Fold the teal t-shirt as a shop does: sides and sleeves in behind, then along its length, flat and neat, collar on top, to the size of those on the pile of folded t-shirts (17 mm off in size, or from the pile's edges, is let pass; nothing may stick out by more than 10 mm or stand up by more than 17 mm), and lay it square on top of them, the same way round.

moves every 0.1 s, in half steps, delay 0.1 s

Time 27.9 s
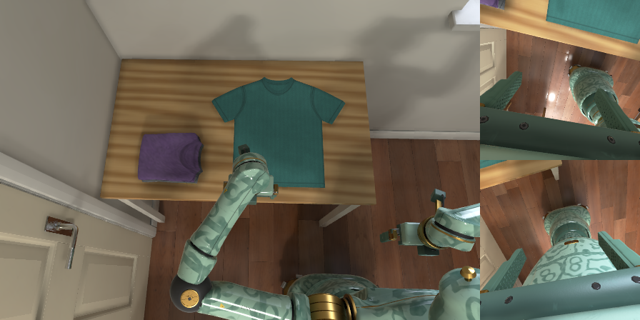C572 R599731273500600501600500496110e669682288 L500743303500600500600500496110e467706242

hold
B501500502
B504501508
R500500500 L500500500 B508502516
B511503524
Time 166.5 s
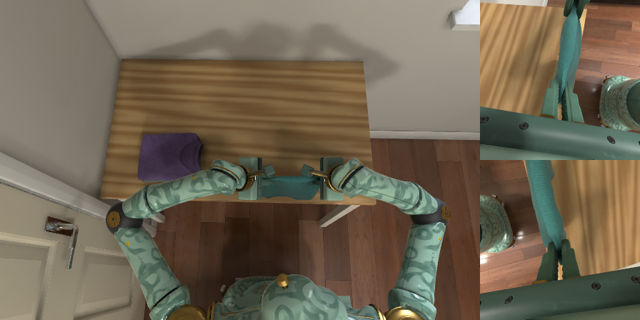C572 R548746317480595525501475597008e618734289 L516746315557580519498525403007e418726283

R530482491497496500500 L529480487499496499500
R533484488500496500500 L534484484
R537486487500496500500 L537486481500496500500
R540488484500496500500 L540486479500494500500
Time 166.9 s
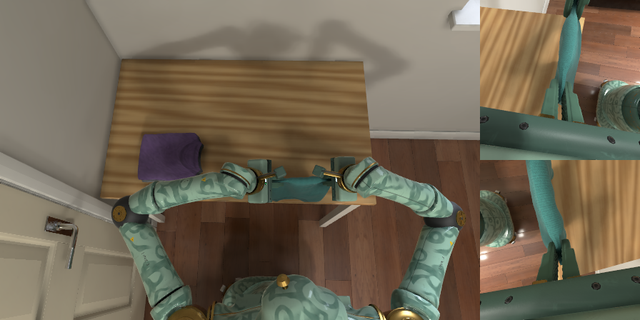C572 R555743315479595523498476597008e624730286 L522742312557580520501524403007e423722286

R543488482500494500500 L545488475500494500500
R547488480500494500500 L550490472500496500500
R552490479499494499500 L552490471499494499500
R553492478499494499500 L552490471499494499500
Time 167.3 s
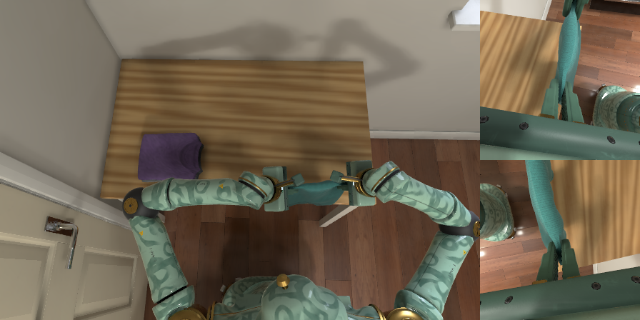C572 R564740311478595523494475597008e633728280 L532740307556580523505524403007e431717291

R550492478499494501500e548494458 L551492469500494500500
R550494478499494501500 L551492469500494500500
R549494479499494499500 L549494470500494500500
R546496479499494499500 L548496472500494500500
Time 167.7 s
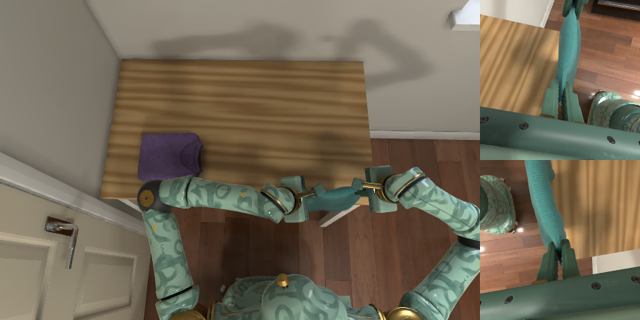C572 R576739306476595521490476597008e642727272 L543739301555580525510524403007e442712294

R546496479500494500500 L548496472500494500500
R546496479500494500500 L548496472500494500500
R549498479500494500500 L549496470
R549498476500494500500 L549498470500494500500
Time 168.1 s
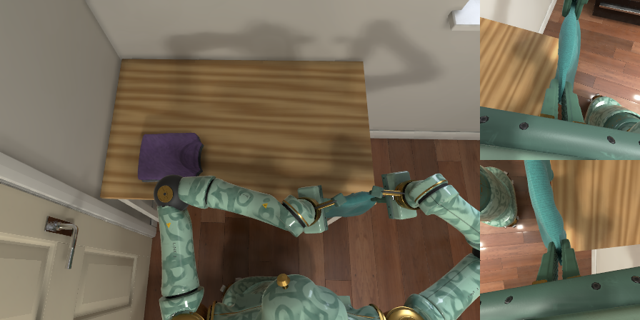C572 R586738302476595520486476596008e650727262 L553738295553580528514524404007e453706296

R549498476499494499500 L551498469499494499500
R549498476499494499500 L552496468501494499500
R550498478500494500500e521504450 L549498468501494499500
R547498477500494500500e522500447 L548498469500494500500
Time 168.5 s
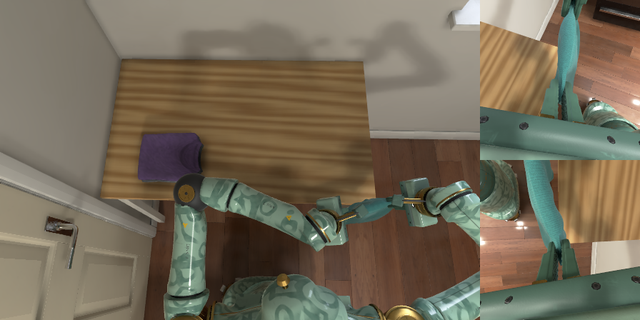C572 R596738297475595519481476595008e656727251 L564738289552580530518525405007e466701295

R546498479500494500500 L545498472499494499500
R542498480500496500500 L543498473499494499500
R537498481499496499500 L539498474500496500500
R533498483499496499500 L533498477500496500500
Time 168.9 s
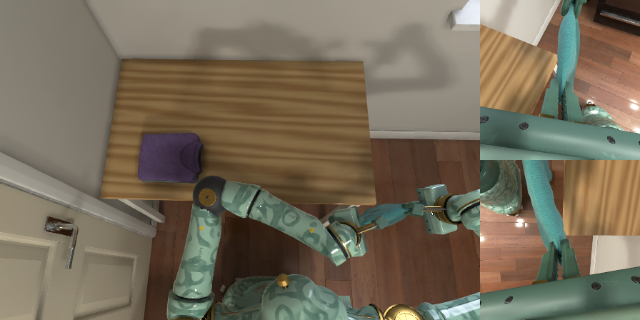C572 R606738293474595518478476594008e661725239 L574738283551580532522524405007e478697293

R526498487500496500500 L526498484
R519498491 L519498488501498499500
R510498493500498500500 L510498493
R503500497 L503500497
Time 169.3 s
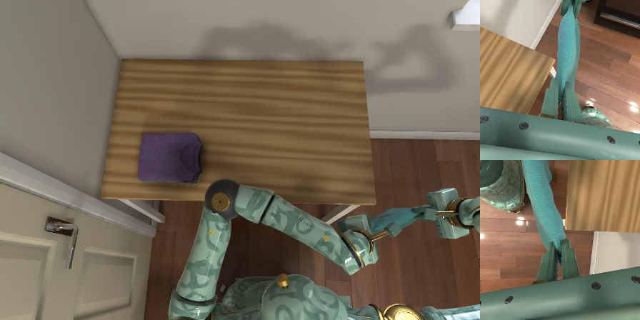C572 R611738291474595518476476594008e662722231 L579738280551579534524525406007e485695290

hold
hold
hold
hold
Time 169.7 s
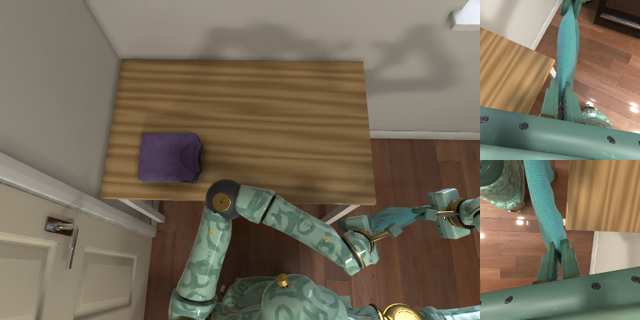C572 R611738291474595518475476594008e662722230 L580738280551579534524525406007e486695290

L499498499
R499500496
hold
hold
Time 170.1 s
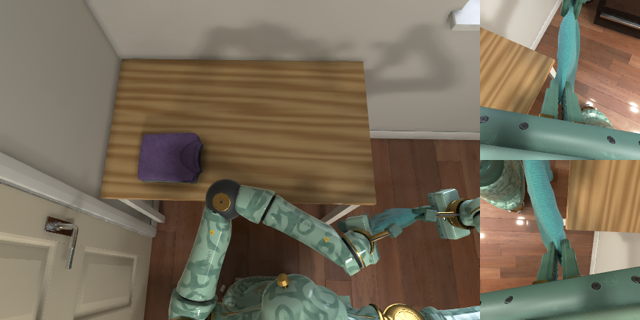C572 R611738290474595517475476594008e662722230 L580738280551579534524525406007e486694290

R500498500
hold
hold
hold
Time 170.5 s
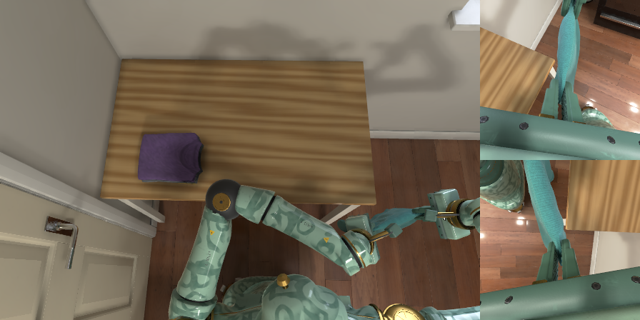C572 R611738290474595518475476594008e663721230 L580738280551579534524525406007e486694290

hold
hold
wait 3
B501499505
B503498512
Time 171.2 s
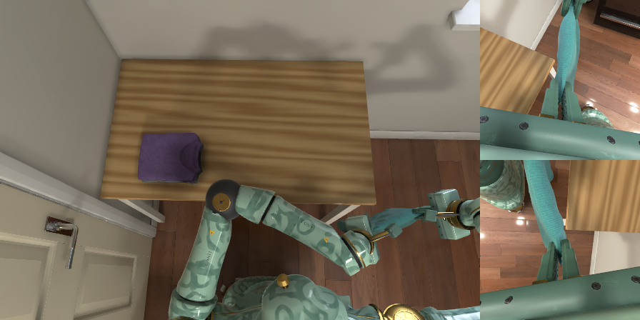C572 R611738290474595518475476594008e663721230 L580738280551579534524525406007e486694290

B506496520
B508494528
B510493537
B511492544
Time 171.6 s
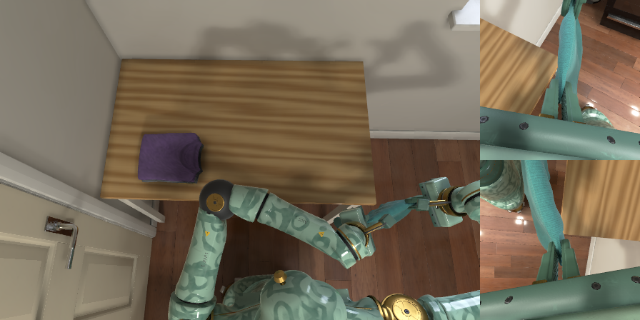C572 R607738299473595516469476592008e662721240 L576738286548579537530525408007e482694290

B513491550
B515489556
B517488563
B519487568
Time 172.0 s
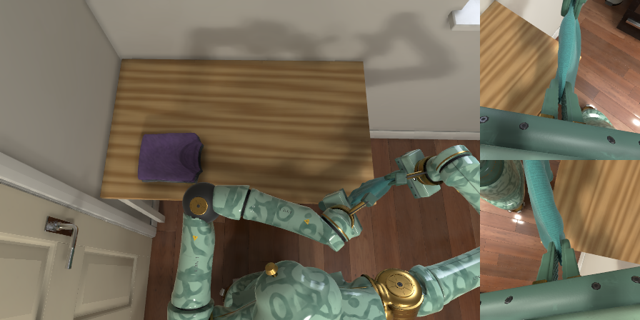C572 R594738316471595511455476586008e658721265 L565738299542579544544525414007e473694288

B520487572
B521487576
B522486579
B522485582
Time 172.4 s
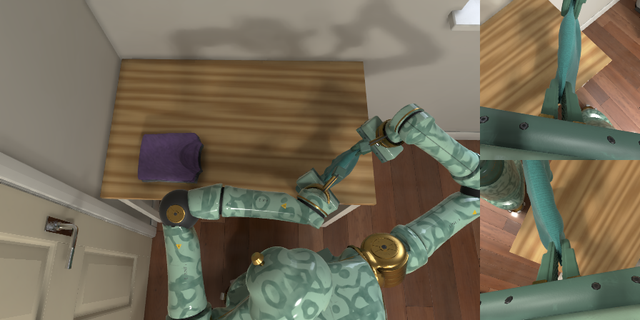C572 R571738338469595505437476574007e646721301 L548738314531579552562525426007e460695284

B523485583
B523485584
B523485584
B522485583
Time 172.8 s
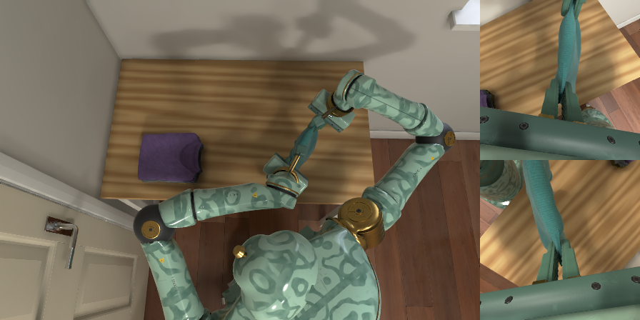C572 R541738355469595497421476556007e623721338 L524738327517579558579524443007e447695276

B522485581
B522486578
B521487575
B519487571
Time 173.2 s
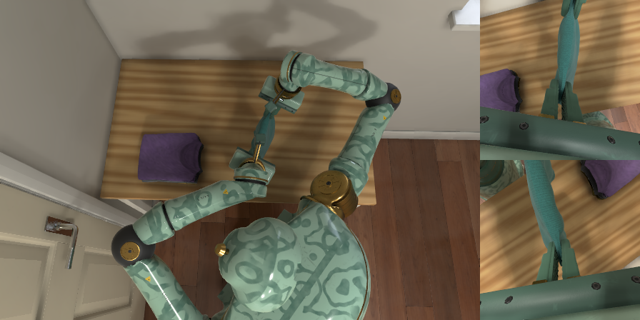C572 R509738364471595489410476535007e592721367 L499738333503579561590525464007e436695264

B518488567
B517489561
B515490555
B513490548
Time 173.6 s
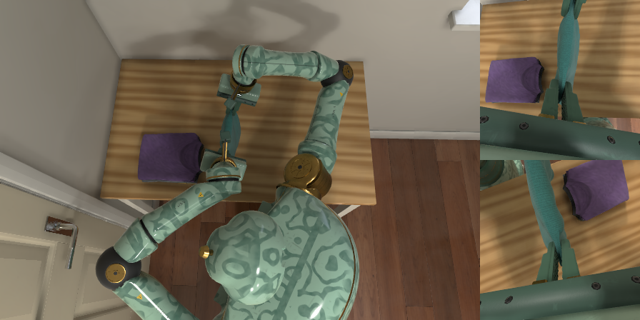C572 R482738366473595484404476517007e562721385 L478738333491579560595524482007e429695253

B511492541
B509494534
B507495527
B505496518
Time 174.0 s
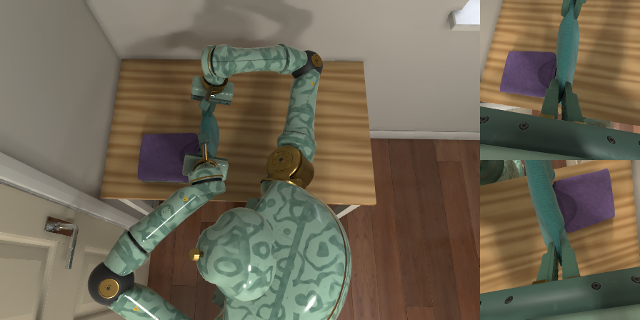C572 R465738364475595481403476506007e541722393 L466738331484579559597524493007e427695246

B503498510
hold
hold
hold
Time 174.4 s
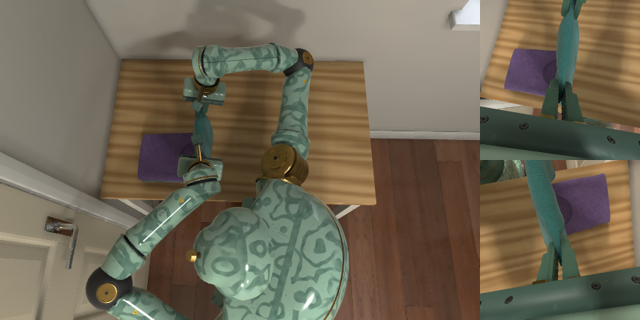C572 R462738364476595480403476503007e534721395 L463738330483579558597524496007e426695243

hold
hold
hold
hold
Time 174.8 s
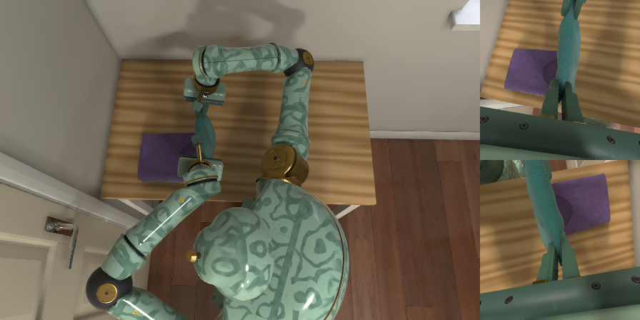C572 R462738364476595480403476503007e535721395 L463738330483579558597525496007e426695243

hold
hold
hold
hold
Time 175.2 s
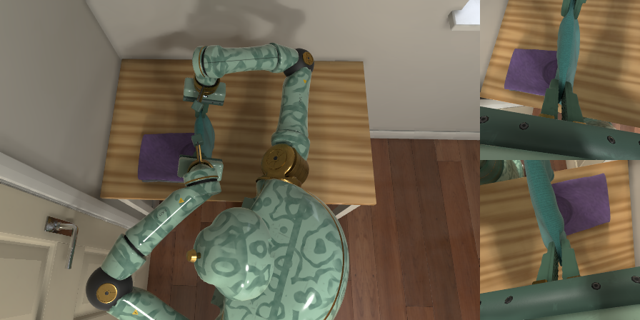C572 R462738364476595480403476503007e535721395 L463738330483579558597525496007e426694243

hold
hold
hold
hold
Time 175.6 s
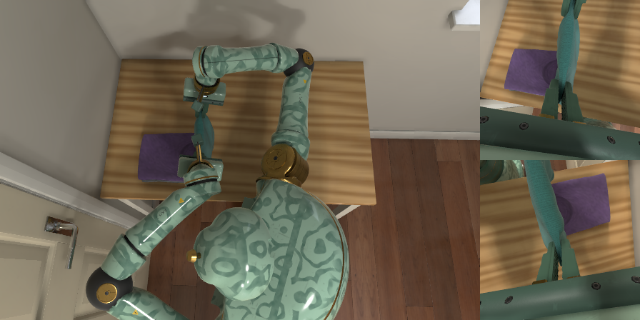C572 R462738364476595480403476503007e535721395 L463738330483579558597525496007e426694243

hold
hold
hold
hold
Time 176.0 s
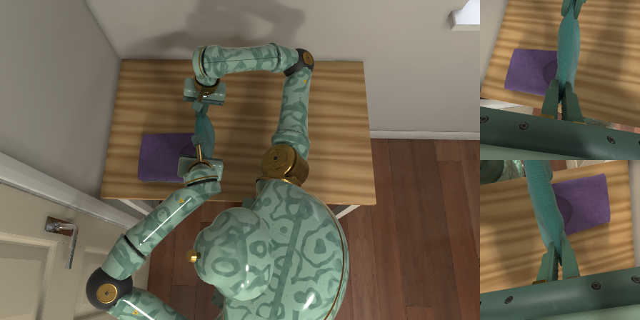C572 R462738364476595480403476503007e535721395 L463738330483579558597525496007e426695243

hold
hold
hold
hold
hold
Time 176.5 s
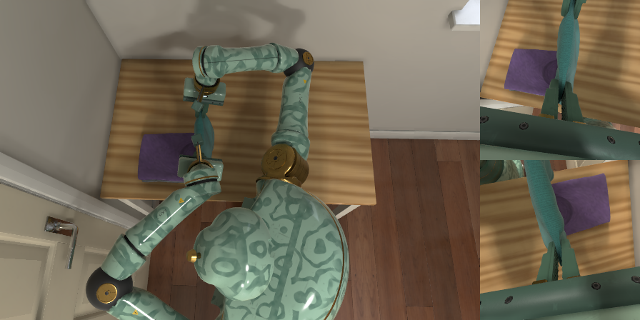C572 R462738364476595480403476503007e535721395 L463738330483579558597525496007e426695243

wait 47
R503502500500500494500 L503504500500498494500
R503506500500498489500 L503508503500498489500
R501512501499496484500 L503514503499498484500
R503514503501498483500 L503516503501498483500
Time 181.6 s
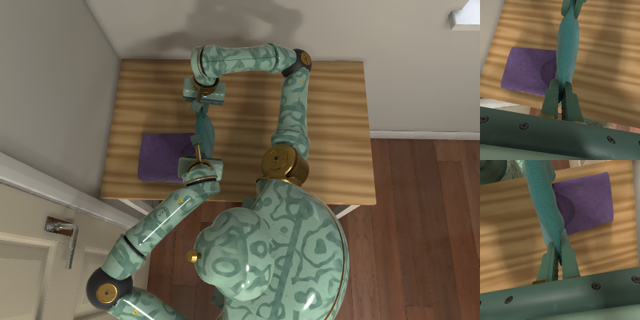C572 R462739364480596480402480503007e532723396 L463739331485580558598521496007e425696243

R504514502501498483500e483490502 L504518504501498483500
R504514502501498483500e493470501 L504516504501498483500
R504514502501498483500e497468500 L506518503499498484500e493514498
R504516502499498484500e494474500 L504520502499500484500e490528498
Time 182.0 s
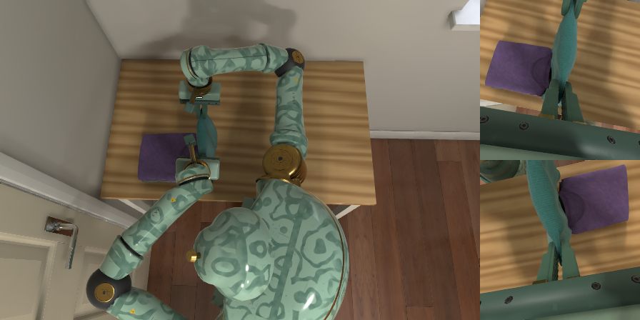C572 R463742364492598480400492501007e528721396 L464742332495581558600508498007e423702243

R500518503499500487500e492486500 L501520501500500486500e489540500
R496520501500500489500 L496520501500500489500
R493522501500500492500 L493522501500500492500
R490522501500500492500 L487522501500500492500
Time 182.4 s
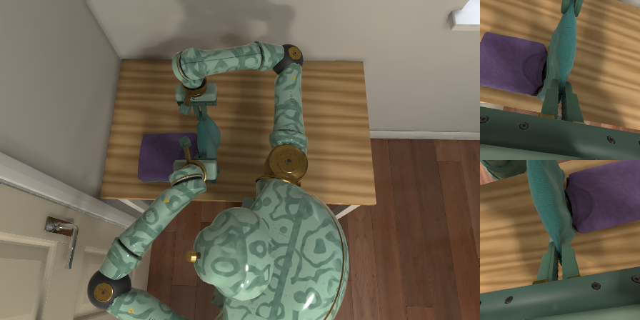C572 R462746365502598479400503501007e526718396 L464747332503582557600498498007e421708242

R486520500502500493500 L484520501499500493500
R483518499502500493500 L482518501499500493500
R482514501500500494500 L482512501500500494500
R482508501500500494500 L480508499502500493500
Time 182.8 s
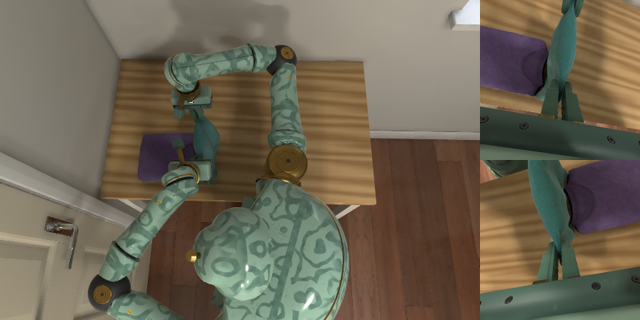C572 R459751365508598480400508501007e521718396 L461752333508582557600492498007e419714240

R479504501500500494500 L477504499502498493500
R475504499500500494500 L475504499500498494500
R473504498500500494500 L473504501500500494500
R473502501500500494500 L473502501499500493500
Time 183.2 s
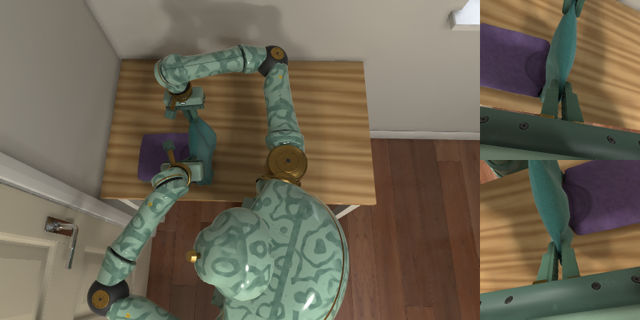C572 R454752365512597479401513501007e515719396 L456753333511581558599488498007e417717238

R473502501500500494500 L472502499500500494500
R472504499500500494500 L472504499500500494500
R472506499 L473506501500500494500
R473508501500500497500 L473508501499500496500
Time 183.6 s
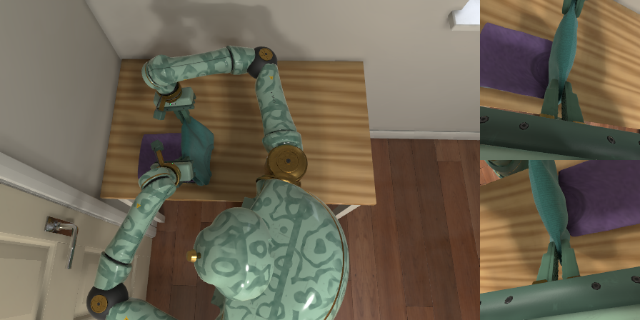C572 R448753365517596479402517501007e507718394 L450754333515581557599483498007e416721235

R473508501500500494500 L473508501499500496500
R473510501500500494500 L472510499500500494500
R472512499502500496500 L470512500
R472512499500500497500 L470512500502500496500
